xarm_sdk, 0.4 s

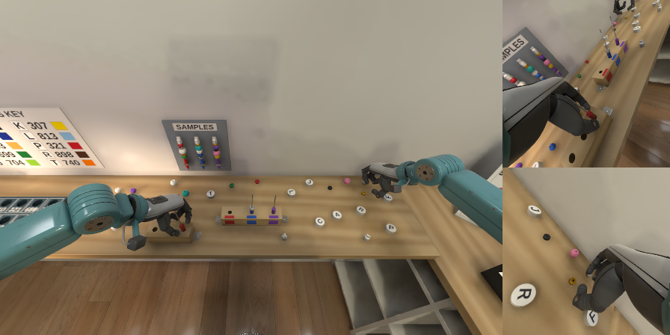R 557 -404 26, 0 0 -100, 98 18 0, 14, tips 17 26 107, 17 67 108, 7 43 74. L 400 189 61, -7 -12 -99, -86 50 0, 15, tips 15 -26 125, 15 -68 126, 6 -44 74. Base. Head 0 45. Camera 135 0 549, 71 0 -71, 0 -100 0
right.set_servo_cartesian([556.8, -404.4, 25.7, 179.8, 0.1, 100.1])
right.set_gripper_position(124)
right.move_thumb(17.3, 26.2, 106.6)
right.move_index(17.4, 67.4, 107.9)
right.move_middle(6.7, 43.1, 74.1)
left.set_servo_cartesian([399.9, 189.2, 60.7, -179.8, -7.9, -120.3])
left.set_gripper_position(131)
left.move_thumb(15.2, -26.0, 124.8)
left.move_index(15.3, -67.9, 125.8)
left.move_middle(6.2, -43.7, 74.1)
base.move(0.0, 0.0, 0.0)
head.move(0.0, 45.0)

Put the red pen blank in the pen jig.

right.set_gripper_position(127)
right.move_thumb(16.6, 25.8, 106.7)
right.move_index(17.6, 67.3, 107.8)
right.move_middle(6.7, 43.1, 74.3)
left.set_servo_cartesian([400.9, 189.2, 59.7, -179.8, -7.9, -120.3])
left.set_gripper_position(17)
left.move_thumb(15.3, -35.1, 124.9)
left.move_index(16.3, -57.6, 126.0)
left.move_middle(6.2, -43.3, 73.6)
base.move(-0.1, 0.0, 0.0)
